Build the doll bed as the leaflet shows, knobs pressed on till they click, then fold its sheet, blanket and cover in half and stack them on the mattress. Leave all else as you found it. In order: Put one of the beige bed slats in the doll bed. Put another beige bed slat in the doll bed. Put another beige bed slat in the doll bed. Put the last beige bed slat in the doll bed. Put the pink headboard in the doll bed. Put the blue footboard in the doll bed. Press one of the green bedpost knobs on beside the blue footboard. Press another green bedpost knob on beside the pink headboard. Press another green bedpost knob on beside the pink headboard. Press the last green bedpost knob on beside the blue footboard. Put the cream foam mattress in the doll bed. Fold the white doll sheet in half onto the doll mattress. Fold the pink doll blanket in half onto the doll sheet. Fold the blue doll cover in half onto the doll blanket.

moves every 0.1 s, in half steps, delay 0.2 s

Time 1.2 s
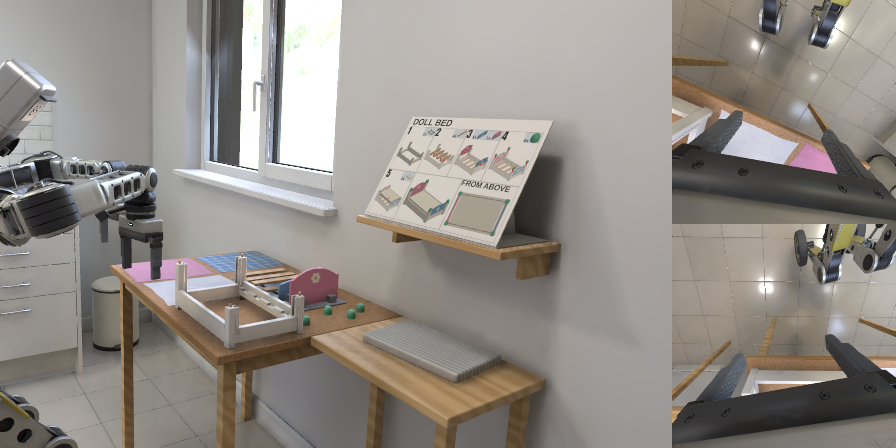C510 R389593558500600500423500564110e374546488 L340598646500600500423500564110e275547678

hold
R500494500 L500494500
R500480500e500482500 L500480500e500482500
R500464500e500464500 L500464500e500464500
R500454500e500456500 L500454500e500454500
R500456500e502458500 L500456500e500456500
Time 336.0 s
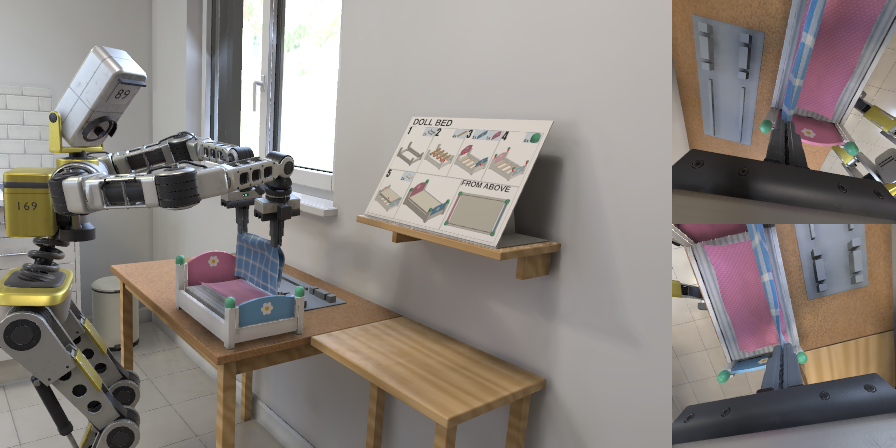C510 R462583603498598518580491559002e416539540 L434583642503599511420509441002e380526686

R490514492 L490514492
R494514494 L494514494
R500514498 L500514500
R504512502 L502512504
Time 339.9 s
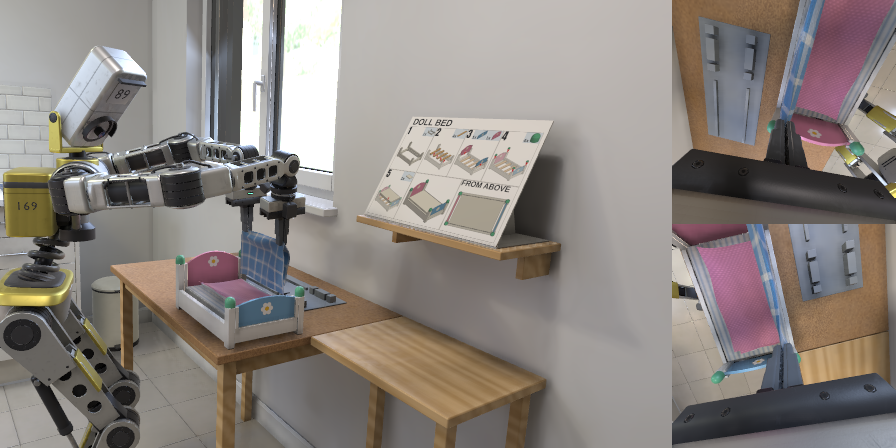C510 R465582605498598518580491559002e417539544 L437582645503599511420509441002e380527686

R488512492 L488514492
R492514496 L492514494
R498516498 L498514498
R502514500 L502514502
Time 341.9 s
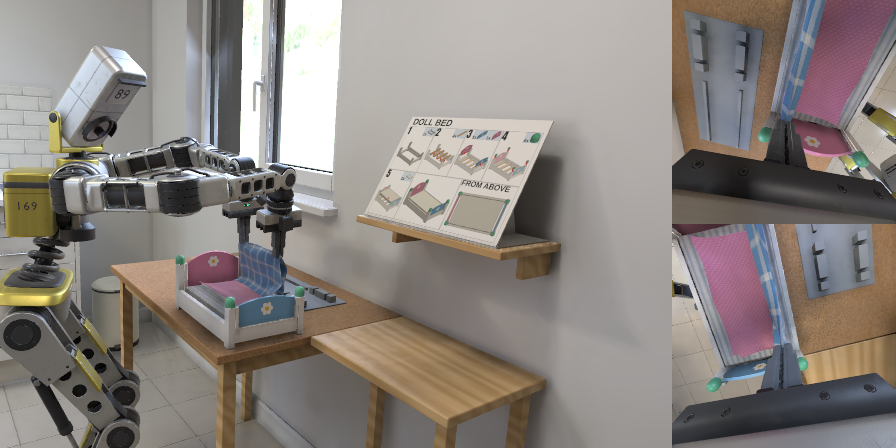C510 R464590604498598518580491559002e417543541 L435590644503599511420509441002e381530687

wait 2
R498504498 L498504498
R498508498 L496506498
R496512496 L496510498
R494514496500500498500 L494514498502498498500
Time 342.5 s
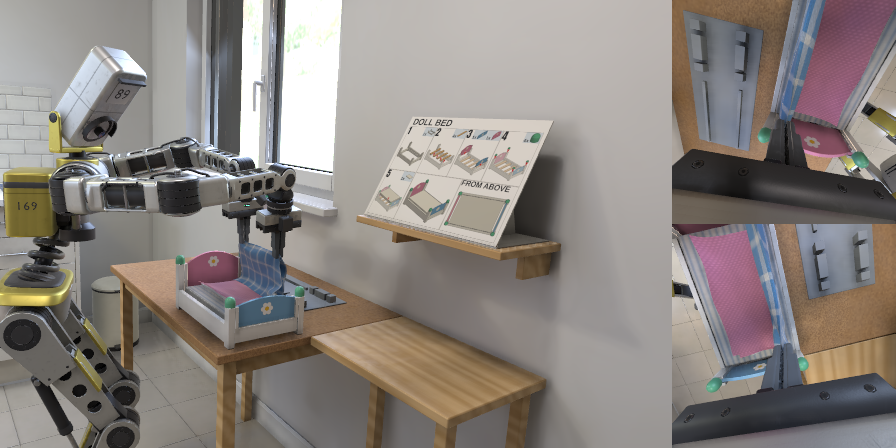C510 R464590604498598518580491559002e417543541 L435590643503599511420509441002e381530687

R492514494 L492516494
R492514492502500498500 L490514492502500498500
R488514490502500498500 L488514492
R484512488502500498500 L484514490502500498500
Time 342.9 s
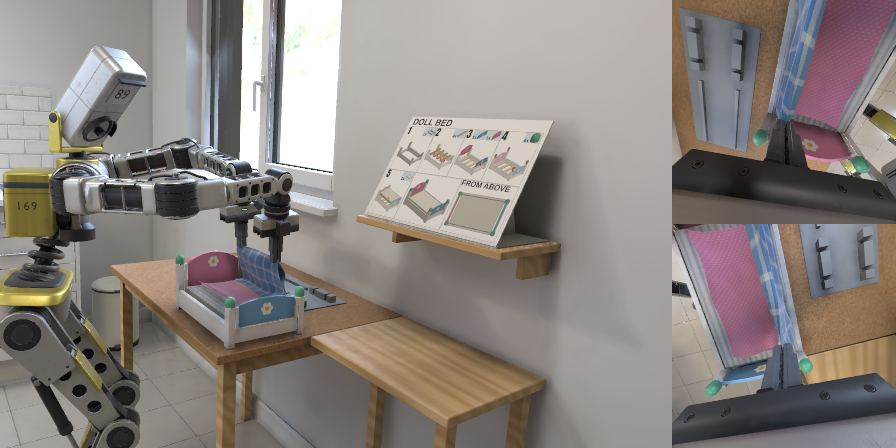C510 R462593603499598518580490559002e416544539 L434593642504599512420510441002e381531687

R482510488502500498500 L482512488502500496500
R482510486502500498500 L482510486
R482512486502498496500 L482510488502500498500
R482512486 L482512486502500498500
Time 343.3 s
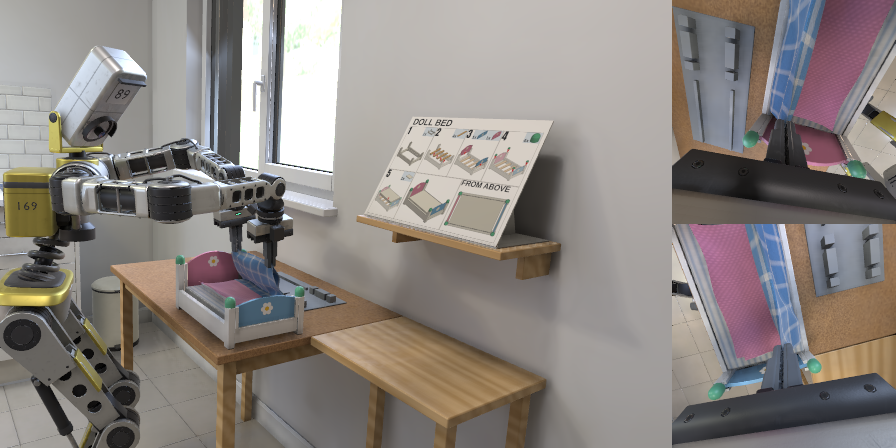C510 R459596601501598520580487558002e414546534 L430596640506599513420513441002e381531687

R482512486502500498500 L482512486502500496500
R484512488502500498500 L482512488
R484512488502500496500e483498474 L482512488502500498500
R484514488502500496500 L484514488502500496500
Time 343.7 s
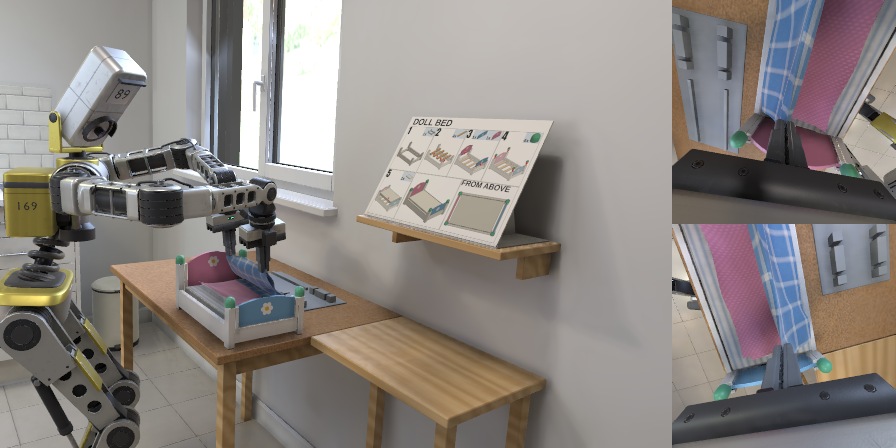C510 R455598598503598522580485559002e411547528 L426599637508599515420515442002e381531687

R484514486502500496500 L484514488504500496500
R484516488502500496500 L484514488504498496500
R484516488504500496500 L484514488
R484514488 L484514490502500496500
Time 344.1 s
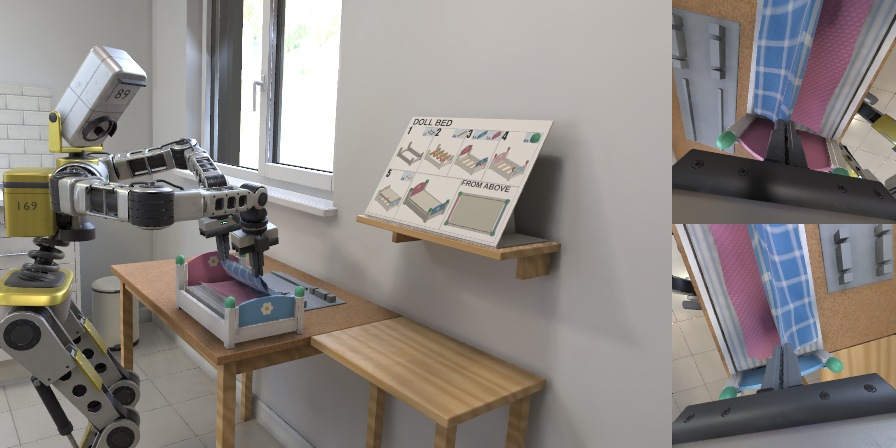C510 R452601595506597523579481558002e408547523 L423602634511598517421519442002e382531686

R484514488502500498500 L484516490502500496500
R486514490502500496500 L486514490502500496500
R488514490502500496500 L488514490504500498500
R488514490502500496500 L488514490504500498500
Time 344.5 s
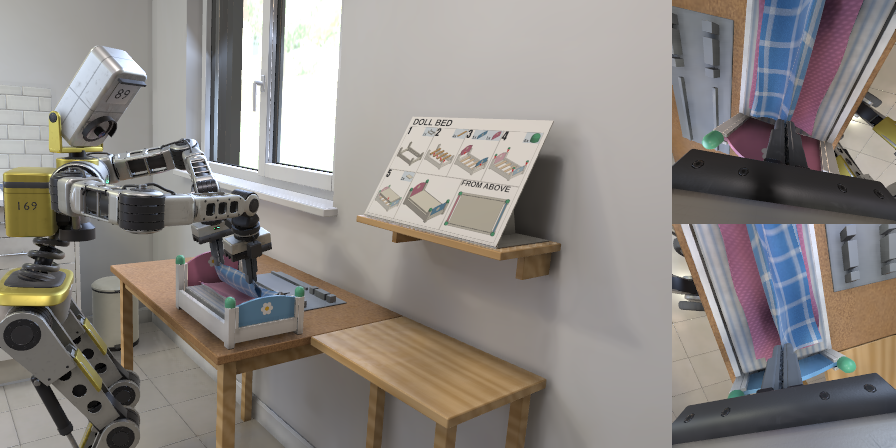C510 R448605592508596525579478558002e404549519 L420605632514597518422522442002e382531684

R488514492502500496500 L488514492502500496500
R490512492504500496500 L488512492502500496500
R490512492 L488512494502500496500
R490510492502500498500 L490512494502500498500
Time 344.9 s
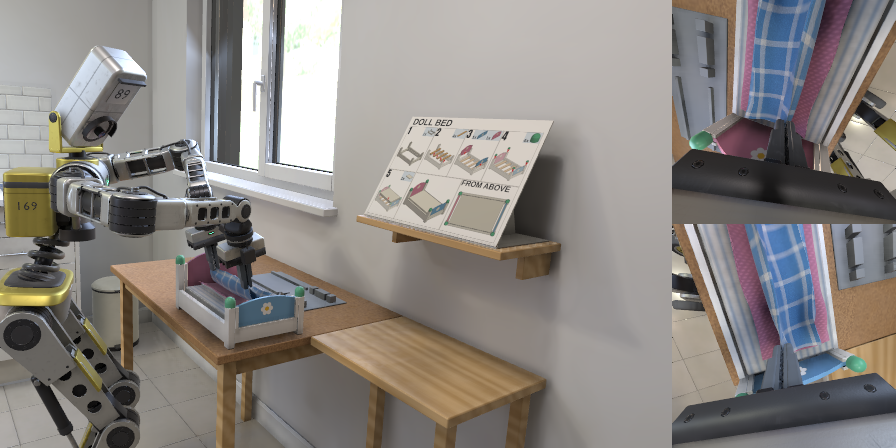C510 R446608590511596527578475557002e401550515 L417608630516597520422525443002e382531682

R494508496 L494508496502500498500
R498504496500500498500 L496504496
R498502498 L498502498
hold
